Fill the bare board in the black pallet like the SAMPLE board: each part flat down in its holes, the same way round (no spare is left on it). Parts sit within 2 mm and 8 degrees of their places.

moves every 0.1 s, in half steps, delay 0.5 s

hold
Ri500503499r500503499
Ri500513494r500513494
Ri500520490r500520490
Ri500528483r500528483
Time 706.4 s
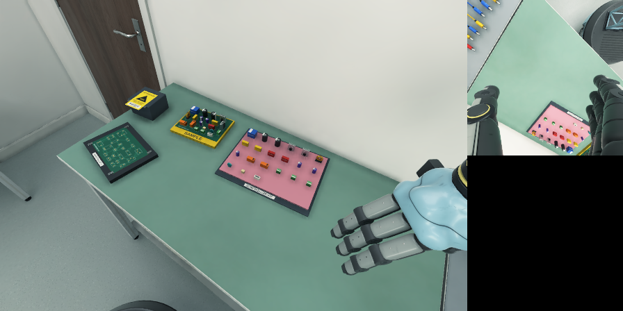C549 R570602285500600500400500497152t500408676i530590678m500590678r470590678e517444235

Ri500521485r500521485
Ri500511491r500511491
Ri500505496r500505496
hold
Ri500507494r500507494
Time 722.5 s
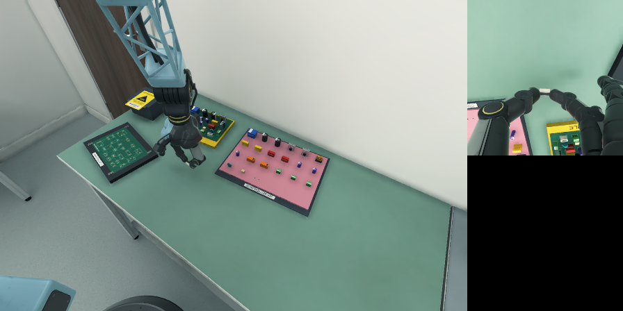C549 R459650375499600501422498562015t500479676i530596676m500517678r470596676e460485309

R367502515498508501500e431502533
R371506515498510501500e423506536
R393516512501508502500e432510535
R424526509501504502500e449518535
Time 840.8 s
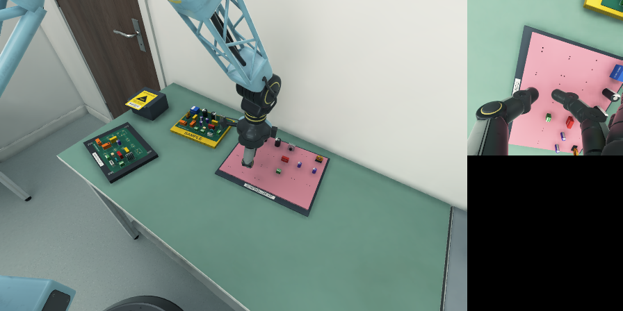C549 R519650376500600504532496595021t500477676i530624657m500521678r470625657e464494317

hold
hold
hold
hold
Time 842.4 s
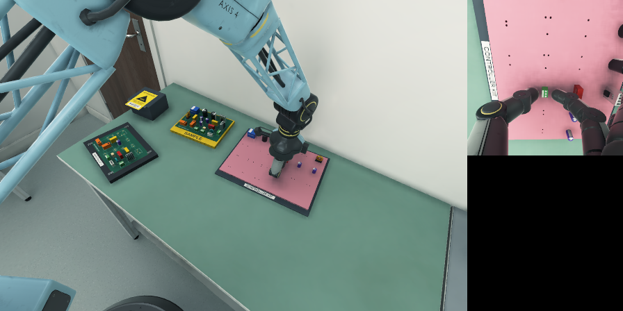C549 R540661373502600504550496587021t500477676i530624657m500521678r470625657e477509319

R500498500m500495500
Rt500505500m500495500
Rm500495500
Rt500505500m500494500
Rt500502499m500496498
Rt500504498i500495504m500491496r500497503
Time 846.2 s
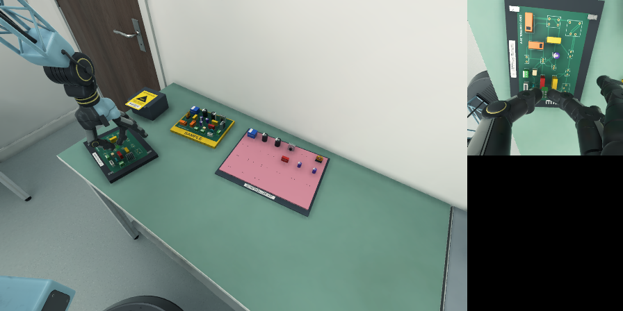C549 R395649392503600503573496568006t500484676i530595676m500513678r470594677e386481329

hold
hold
hold
R501500502498500501500
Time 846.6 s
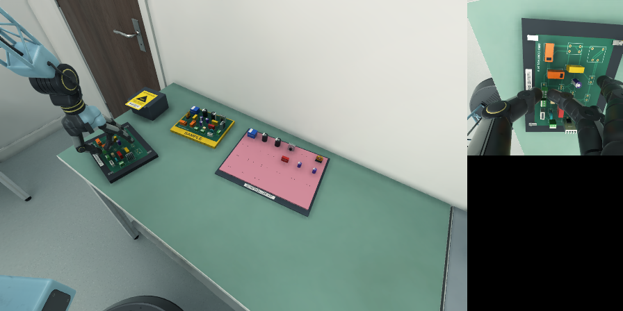C549 R383657394503600503575496566006t500484676i530595676m500513678r470594677e375488334

R499500503497500502500
R499502503497500502500
R500506500
R500508500
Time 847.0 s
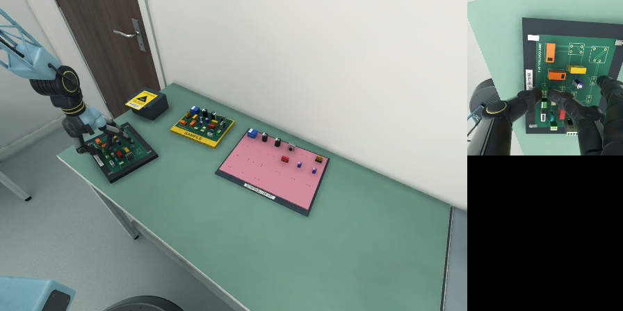C549 R383658394502600503575496566006t500484676i530595676m500513678r470594677e376488334

R500506500
R502506499
R502506499
R500506500
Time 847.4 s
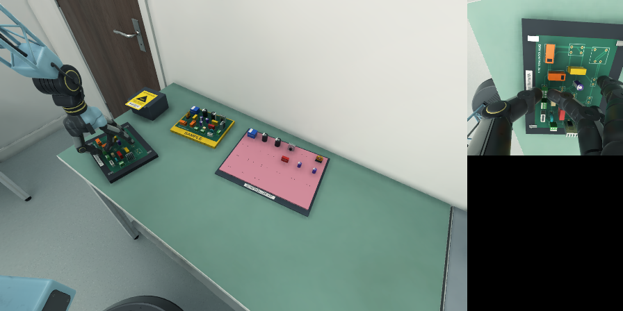C549 R383658394501600502575498566006t500484676i530595676m500513678r470594677e377489335

R500502500
hold
hold
Rt500504498m500494498
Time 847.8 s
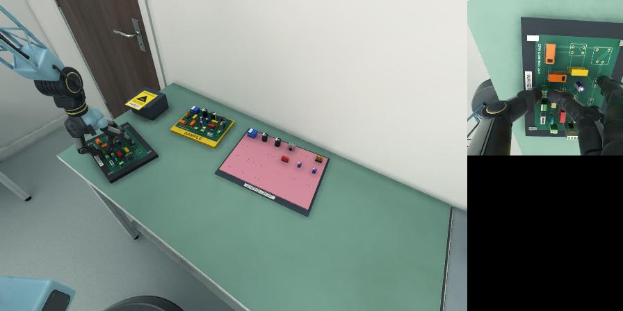C549 R383660394501600502575498566006t500484676i530595676m500513678r470594677e377490336

Rt500501500m500499500
Rt500499500m500501500
Rt500499500
Rt500499500m500501500
R500500500t500498500
R500490500t500494500i500502499m500505500r500502499
R503474501t500490500i500515492m500510500r500516492
R509450499500498500500t500490500i500517491m500511500r500517491
R523434499500494500500t500494500i500516490r500516490
R557446496500484500500i500515489r500513490
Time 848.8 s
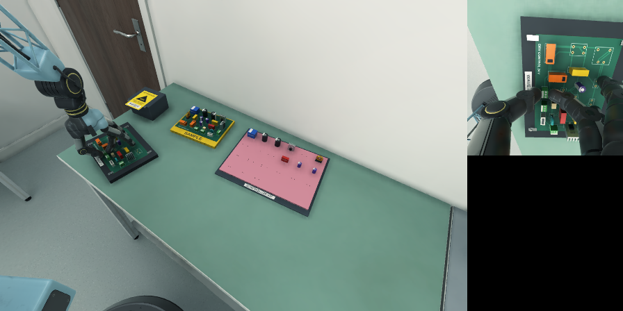C549 R383660394501600502575498566010t500482676i530595676m500515678r470594677e377490337

R592470498500476500500i500513490r500513490
R612488496499470498500r500510492
R618496495499466498500i500505496r500506495
R619500496502466499500
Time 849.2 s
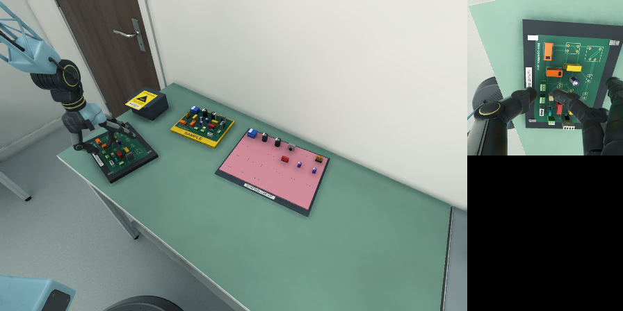C549 R384652394501600502574498567028t500473676i530609669m500524678r470609669e378486333

R622500497502468499500
R621500495502468499500
R621500495502468499500
R623500494502466499500
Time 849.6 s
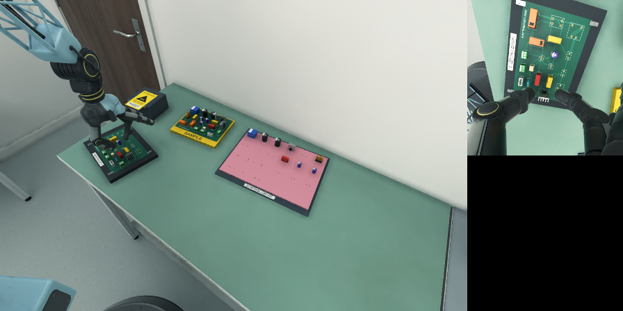C549 R405646393502600502559497580032t500472676i530623658m500527678r470623659e390481329

R620500494500466500500
R620500494501468502500
R623500494503468501500
R625500495502466499500
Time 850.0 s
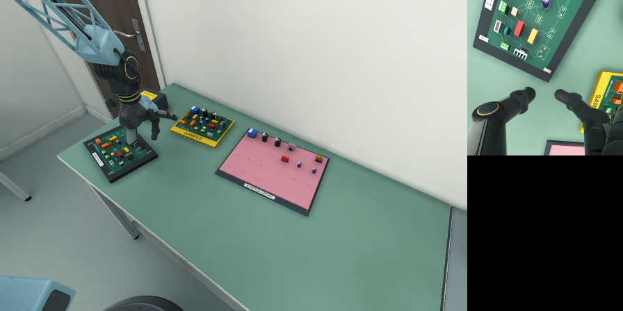C549 R431646392501600504537496593032t500472676i530624657m500527678r470624657e410481329

R625500495502466499500
R631500496503464501500
R637500494503464501500
R642500494503462501500
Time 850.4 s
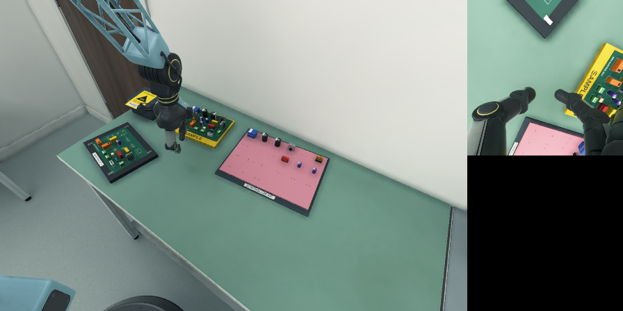C549 R458646391500600504512496599032t500472676i530624657m500527678r470624657e431483326

R644500495503460501500
R646500493504460499500
R646500493503462498500
R644500495502462499500
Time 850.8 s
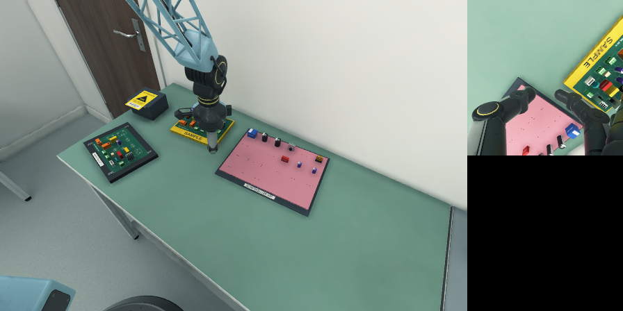C549 R486646390499600505484495599032t500472676i530624657m500527678r470624657e451488320

R643500496503460501500
R643502493503460501500
R639502493502462499500
R622504497502468499500
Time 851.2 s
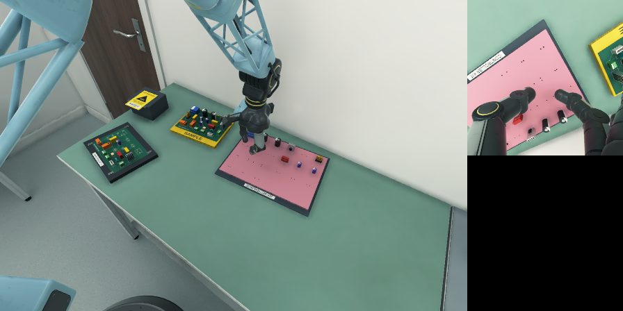C549 R514646389496600506458493590032t500472676i530624657m500527678r470624657e473499313

R606506498502472499500
R594510498502474499500
R578520499502478499500
R557530499502484499500
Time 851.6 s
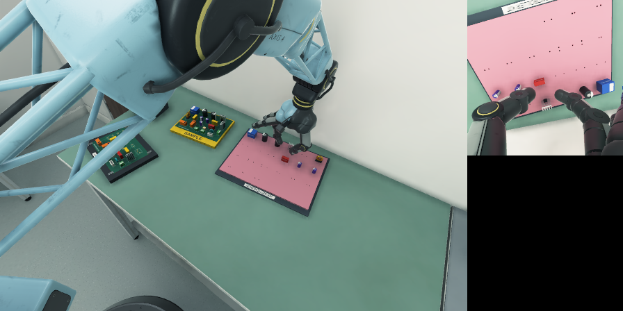C549 R549646388493600505430491571032t500472676i530624657m500527678r470624657e491515307

R529526500501492497500
R507514503
hold
R498502501
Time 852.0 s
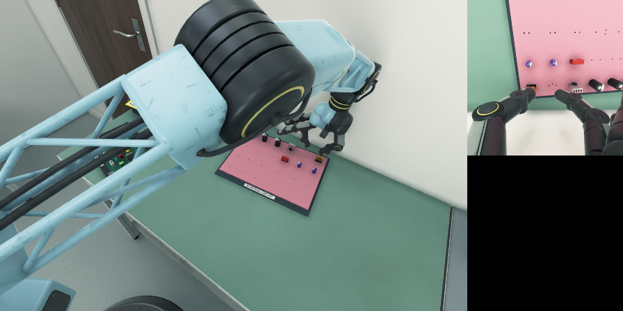C549 R573648387491599505416490554032t500471676i530624657m500527678r470624657e501536307

hold
hold
R498498501
hold
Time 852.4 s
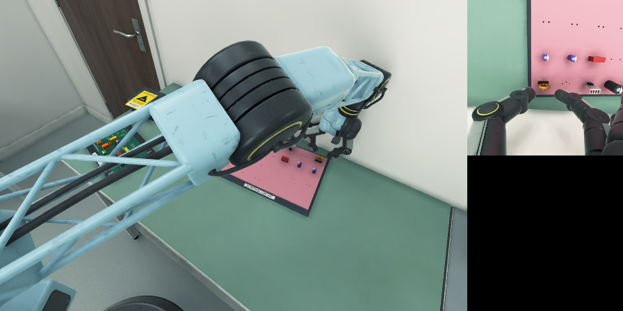C549 R578652387491600505413490549032t500471676i530624657m500527678r470624657e504547309

R498498501
R498498501
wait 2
R500512500
R498524501
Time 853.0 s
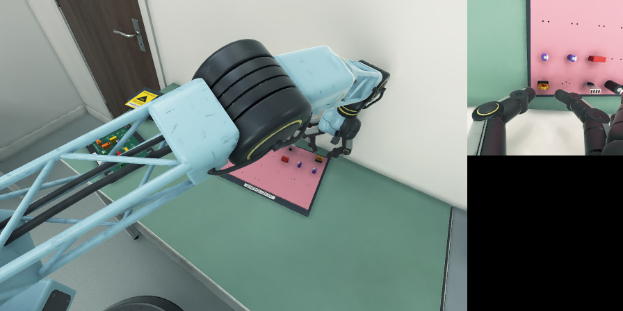C549 R578652387492600504413491549032t500471676i530624657m500527678r470624657e504547309

R499530503
R501528502
R500522500
R499514498
R499508498
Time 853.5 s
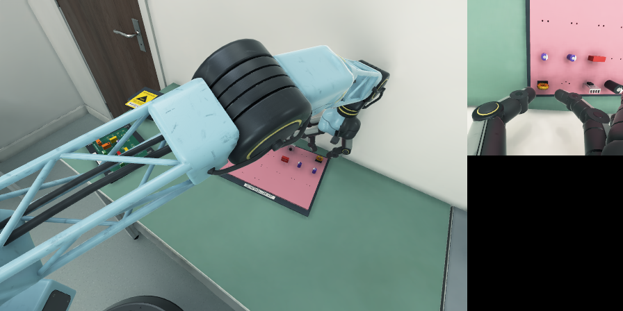C549 R578653387492600505413491549032t500471676i530624657m500527678r470624657e504547309

hold
hold
hold
hold
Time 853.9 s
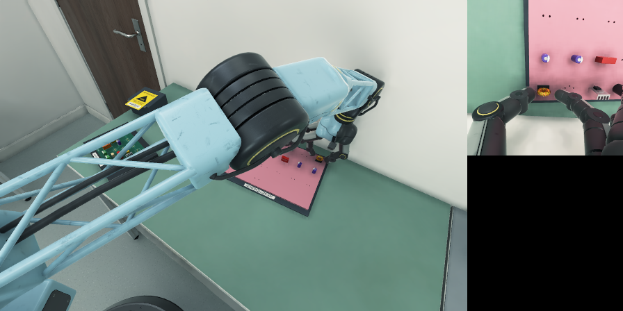C549 R578659387492600504413491549032t500471676i530624657m500527678r470624657e504551310

hold
hold
hold
hold
Rt500504500m500496500
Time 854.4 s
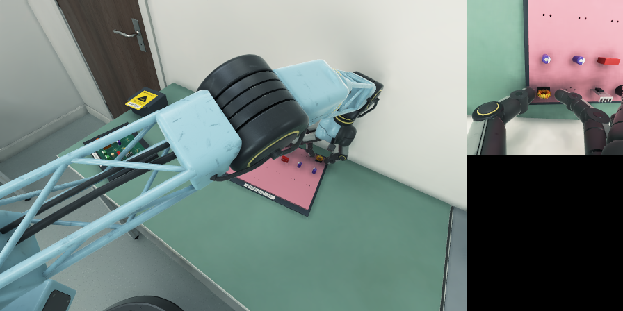C549 R578660387492600505413491549032t500471676i530624657m500527678r470624657e504552310

Rt500505500m500494500
Rt500505500
Rt500505500m500494500
Rt500501500m500494500
Rt500502499m500497498
Rt500505498i500497503m500493497r500497503
R500498500t500508497i500493506m500489495r500493506
R500496500t500508497r500493506
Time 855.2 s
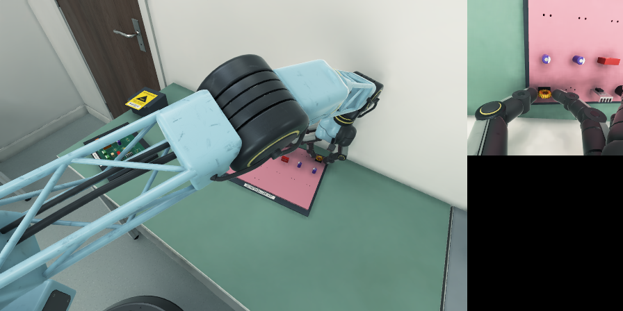C549 R578660387492600505413491549023t500476676i530624657m500522678r470624657e504552310

R500492500i500492506m500488496r500492506
R500484500i500492506m500489496r500492506
R499474498i500492506r500492506
R493454500i500492505r500492505
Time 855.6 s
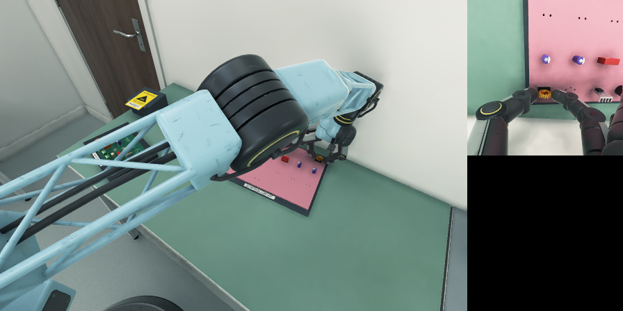C549 R578660387492600505413491549021t500476676i530623658m500520678r470623658e504552310

R481438503500496500500i500492505r500492505
R451448508500490500500i500492505r500492505
R418470513500486500500i500492504r500492505
R389486517499480503500
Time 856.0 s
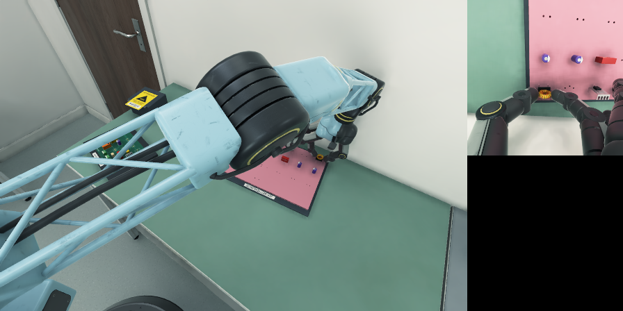C549 R578658387492600504413491549020t500477675i530613666m500520678r470613666e504551310

R370494520499476503500
R364498522500476500500i500496502r500499500
R362498523500476500500
R361498521499476503500
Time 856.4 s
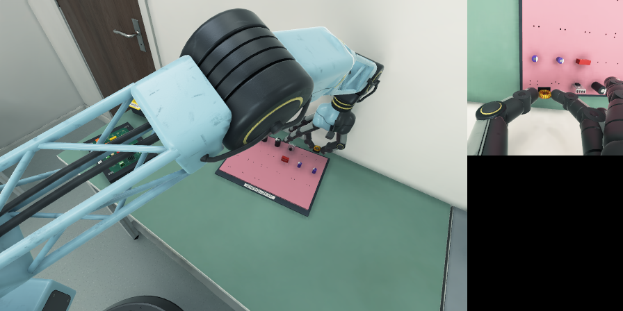C549 R570648388492600504411491545020t500477675i530604672m500520678r470604672e502539308

R363498520499476503500i500498501r500498501e465454508
R363498520498474501500e463460512
R361498521498474501500
R361500521499476503500
